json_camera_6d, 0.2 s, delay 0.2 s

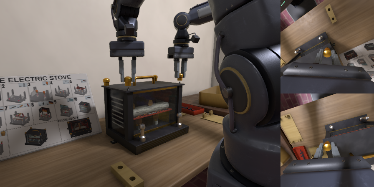R 179 -83 735, 1 98 18, -87 9 -48, 26. L -42 -51 563, 1 98 18, -100 3 -7, 26. Base. Camera 311, -1 -98 -18
{"right": {"position": [0.179, -0.083, 0.735], "rotation": [0.486, 0.149, -0.861, -0.874, 0.094, -0.477], "gripper": 0.026}, "left": {"position": [-0.042, -0.051, 0.563], "rotation": [0.079, 0.177, -0.981, -0.997, 0.027, -0.075], "gripper": 0.026}, "base": [0.000, 0.000, 0.000]}

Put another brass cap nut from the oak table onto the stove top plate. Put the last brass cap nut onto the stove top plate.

{"right": {"position": [0.178, -0.082, 0.734], "rotation": [0.486, 0.150, -0.861, -0.874, 0.093, -0.477], "gripper": 0.000}, "left": {"position": [-0.042, -0.050, 0.562], "rotation": [0.078, 0.177, -0.981, -0.997, 0.028, -0.074], "gripper": 0.000}, "base": [0.000, 0.000, 0.000]}
